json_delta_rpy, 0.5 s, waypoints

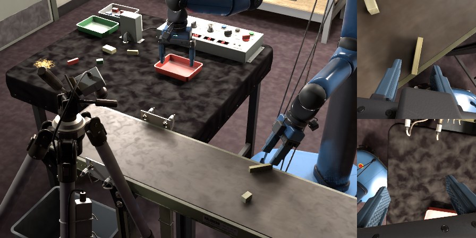R 581 -35 237, 2 1 -100, 90 -44 1, 94. L 392 388 111, 47 0 -88, 0 -100 0, 51. Camera 936 1446 1114, -19 -78 -60, -97 24 -1

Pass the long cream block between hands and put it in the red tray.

{"right": {"position": {"x": 0.0, "y": 0.0, "z": -0.1}}, "left": {"position": {"x": 7.1, "y": -0.8, "z": -34.8}, "rotation": {"roll": 0.0, "pitch": -0.5, "yaw": -1.0}, "grip": 0.12}}
